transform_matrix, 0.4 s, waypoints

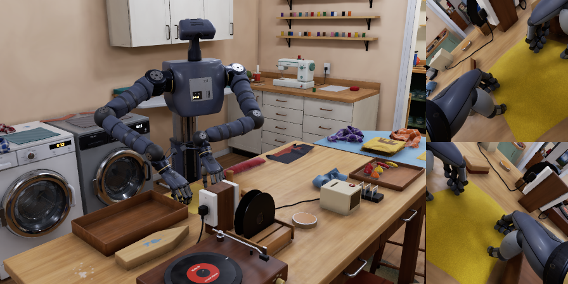R 544 -298 15, -3 5 -100, 86 51 0, 44, tips 15 17 124, 21 76 125, 4 76 125, -12 77 122, -27 79 110. L 486 -141 15, 1 -6 -100, -99 -15 0, 44, tips 15 -18 125, 21 -76 125, 4 -77 125, -13 -76 122, -27 -79 110. Base. Camera 1945 -843 734, -85 42 -30, 45 89 -2
right matrix: -0.510 0.859 -0.029 0.544 0.858 0.511 0.055 -0.298 0.062 0.003 -0.998 0.015; gripper: 0.044; thumb: 0.015 0.017 0.124; index: 0.021 0.076 0.125; middle: 0.004 0.076 0.125; ring: -0.012 0.077 0.122; little: -0.027 0.079 0.110
left matrix: 0.153 -0.988 0.011 0.486 -0.986 -0.154 -0.061 -0.141 0.062 -0.001 -0.998 0.015; gripper: 0.044; thumb: 0.015 -0.018 0.125; index: 0.021 -0.076 0.125; middle: 0.004 -0.077 0.125; ring: -0.013 -0.076 0.122; little: -0.027 -0.079 0.110
base: 0.000 0.000 0.000

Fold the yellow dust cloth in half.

right matrix: -0.509 0.860 -0.033 0.543 0.859 0.510 0.055 -0.299 0.064 -0.001 -0.998 0.013; gripper: 0.035; thumb: 0.015 0.022 0.124; index: 0.021 0.072 0.125; middle: 0.004 0.072 0.125; ring: -0.012 0.072 0.122; little: -0.027 0.076 0.110
left matrix: 0.153 -0.988 0.009 0.486 -0.986 -0.154 -0.061 -0.141 0.061 0.001 -0.998 0.013; gripper: 0.034; thumb: 0.015 -0.023 0.124; index: 0.021 -0.071 0.125; middle: 0.004 -0.073 0.125; ring: -0.013 -0.071 0.122; little: -0.027 -0.076 0.110
